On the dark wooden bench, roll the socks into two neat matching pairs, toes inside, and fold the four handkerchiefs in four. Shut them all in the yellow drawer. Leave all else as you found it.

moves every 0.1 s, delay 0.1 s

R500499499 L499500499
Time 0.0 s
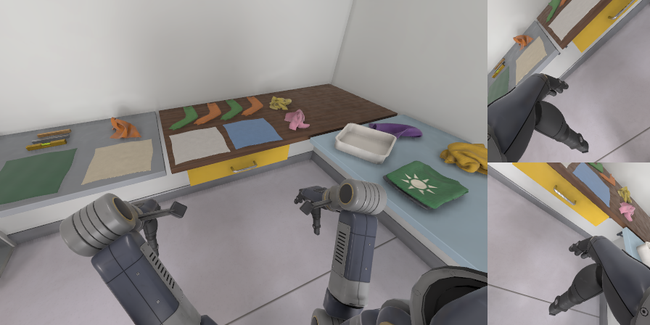C539 R549631346500600500474500597096t515488623i521606624m504606625r487607622l472604602e547637273 L444615322500600500526500403096t515512623i521394624m504394625r487393622l472396602e493613259 E485539

R499497499 L499498499
R499493499e500493500 L500493499e500493500
R499486499e500486499 L500486499e500486499
R500480499e500481499 L499480499e500481500
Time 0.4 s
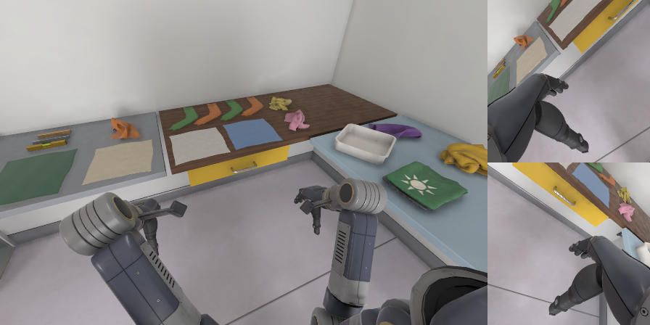C539 R548628346500600500473500596096t515488623i521606624m504606625r487607622l472604602e547634273 L443612320500600500527500404096t515512623i521394624m504394625r487393622l472396602e493609258 E485539

R500476499e500479503 L499476498e500478503
R500474499e500478505 L499474499e501477504
R499475499e500479503 L499476499e500477503
R499478499e500479501 L500479499e500479500
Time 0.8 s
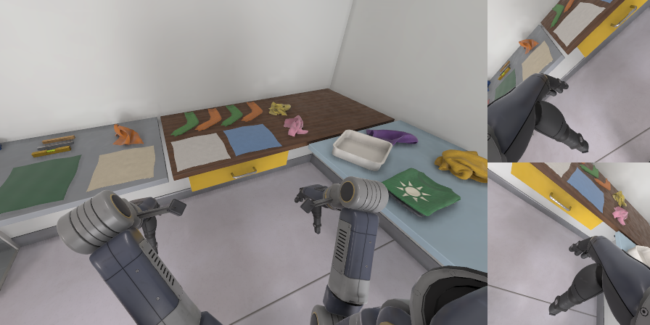C539 R548627345500600500473500596096t515488623i521606624m504606625r487607622l472604602e547634273 L443611320500600500526500404096t515512623i521394624m504394625r487393622l472396602e493609258 E485539

R499479499e500480500 L500480499e500480500
R500479498e500480500 L500479499e500480500
R500479499e500480500 L499479499e500480500
R499480499e500480499 L499480498e500480500
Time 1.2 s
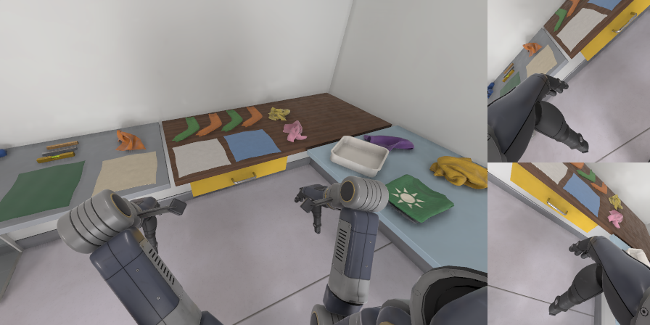C539 R551626346500600500474500597096t515488623i521606624m504606625r487607622l472604602e549633274 L446610322500600500526500403096t515512623i521394624m504394625r487393622l472396602e496608260 E485539

R499479499e500480500 L499480498e500480500
R500479499e500480500 L500479499e500480500
R500479499e500480500 L500479499e500480500
R499480499e500480499 L499481499e500480500
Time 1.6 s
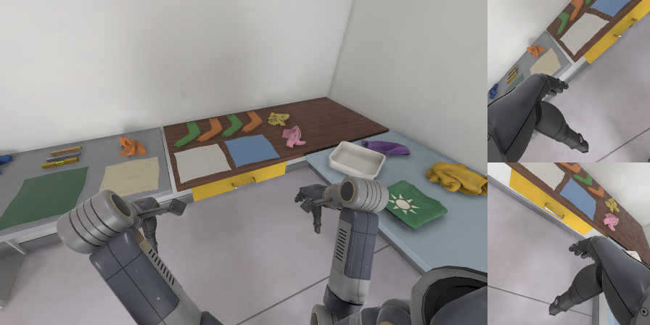C540 R547630343500600500474500597096t515488623i521606624m504606625r487607622l472604602e545637271 L442614318500600500526500403096t515512623i521394624m504394625r487393622l472396602e491612257 E485539

R499482499e499480497 L499483499e499482498
R499487498e499482494 L499487499e499485495
R499493498e500490495 L499493498e499492497
hold
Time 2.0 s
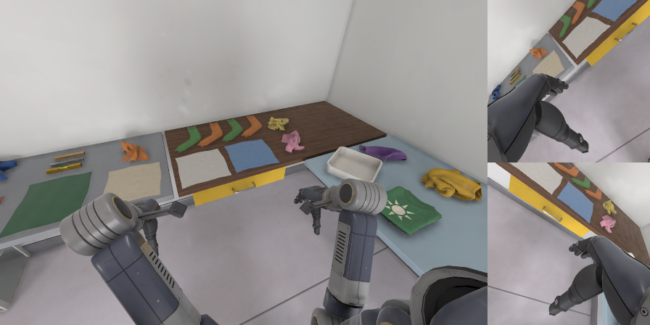C538 R552627346500600500473500596096t515488623i521606624m504606625r487607622l472604602e551632272 L447611320500600500527500404096t515512623i521394624m504394625r487393622l472396602e497608258 E485539

hold
hold
L500499499
hold
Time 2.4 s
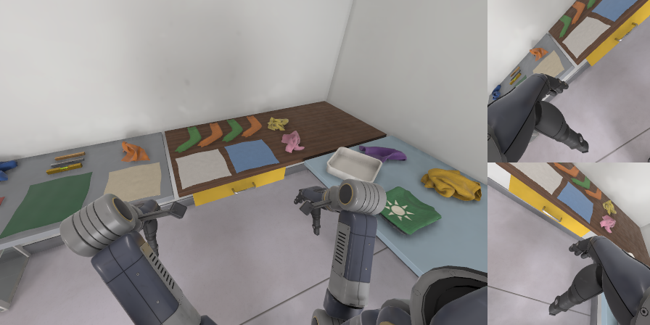C538 R552628346500600500473500596096t515488623i521606624m504606625r487607622l472604602e551633272 L447611320500600500527500404096t515512623i521394624m504394625r487393622l472396602e497609258 E485539

B502499500
R500499499 B507496501
B514493502
B521490503
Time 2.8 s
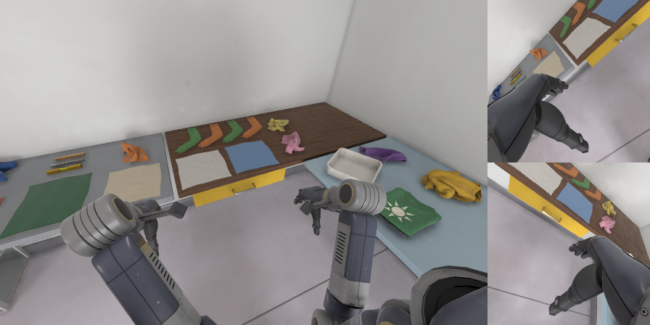C539 R545631347500600500474500597096t515488623i521606624m504606625r487607622l472604602e543637275 L440615323500600500526500403096t515512623i521394624m504394625r487393622l472396602e489613261 E485539

B527487504
B533483504
B538481505
B543478506
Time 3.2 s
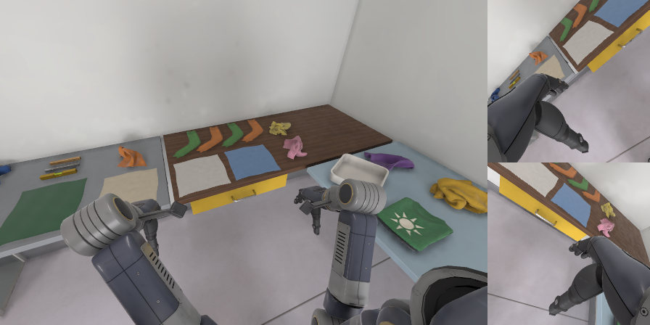C539 R550632350500600500474500596096t515488623i521606624m504606625r487607622l472604602e548638276 L445616325500600500526500404096t515512623i521394624m504394625r487393622l472396602e494613262 E485539

B547476506
B551474507
B555473507
B558472508
